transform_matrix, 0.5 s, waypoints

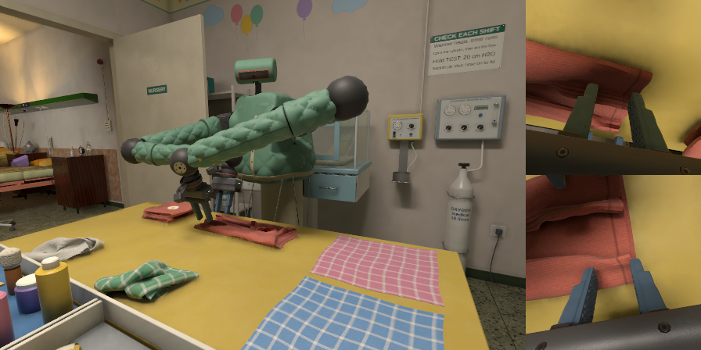R 524 212 860, 33 7 -94, 18 -98 -1, 36. L 628 238 865, -34 -6 -94, 18 -98 0, 34. Base. Camera 1160 956 1143, -75 -64 -16, -65 76 -2
right matrix: 0.927 0.176 0.330 0.524 0.164 -0.984 0.065 0.212 0.336 -0.006 -0.942 0.860; gripper: 0.036
left matrix: 0.922 0.185 -0.341 0.628 0.173 -0.983 -0.065 0.238 -0.347 0.000 -0.938 0.865; gripper: 0.034
base: 0.000 0.000 0.000

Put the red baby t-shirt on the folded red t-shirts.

right matrix: 0.928 0.177 0.327 0.526 0.165 -0.984 0.064 0.213 0.333 -0.005 -0.943 0.846; gripper: 0.033
left matrix: 0.923 0.185 -0.338 0.627 0.173 -0.983 -0.068 0.230 -0.345 0.004 -0.939 0.846
